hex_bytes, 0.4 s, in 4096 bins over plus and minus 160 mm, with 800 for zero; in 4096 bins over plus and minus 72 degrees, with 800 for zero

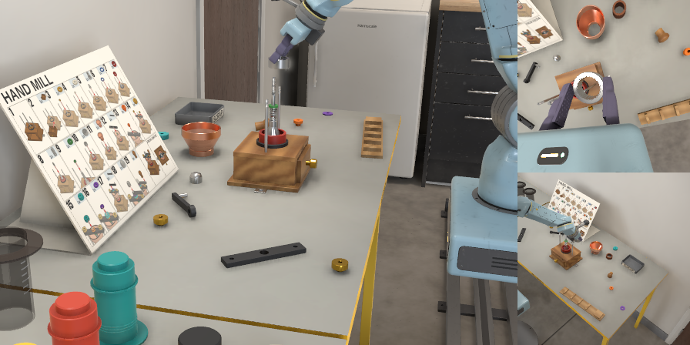R 58 307 1580, -55 81 20, 34 0 94, 45. Base. Camera 1312, 1 35 94, 100 -2 0

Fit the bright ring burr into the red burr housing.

7BE47C70984980778F80F800800800
